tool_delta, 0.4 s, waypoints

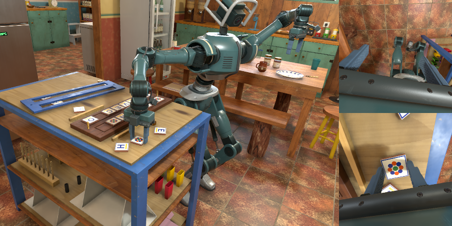R -86 529 849, 0 100 0, 92 0 -39, 49. L 707 247 1399, 0 100 0, -74 0 -67, 110. Base. Camera 557, 3 43 90, 100 -7 0

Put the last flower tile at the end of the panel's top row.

R499485458500500502491 B500500500
